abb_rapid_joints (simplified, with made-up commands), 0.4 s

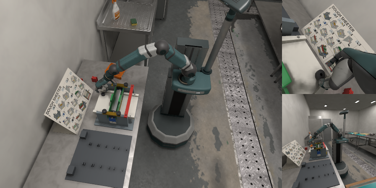R joints 73 39 83 21 -1, 274 -641 154, -1 0 -100, 32 -95 0, 29, tips 16 16 124, 15 77 125, 6 44 74. Torso joints 645. Base. Camera 1099 -242 1305, -59 -7 -80, -14 99 2
MoveAbsJ [72.7,38.8,83.3,20.9,-1.5], v10, fine, tool0;
g_MoveTo 29.2;
Set_thumb [15.7,16.2,124.1];
Set_index [15.4,77.1,125.2];
Set_middle [6.4,43.7,73.9];
Set_torso [645.4];
Set_base [0.0,0.0,0.0];

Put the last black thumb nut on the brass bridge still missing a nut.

MoveAbsJ [72.6,38.9,83.6,20.6,-1.4], v10, fine, tool0;
g_MoveTo 29.0;
Set_thumb [15.4,16.1,124.0];
Set_index [15.4,77.3,125.2];
Set_middle [6.5,43.8,73.6];
Set_base [0.2,0.0,0.0];
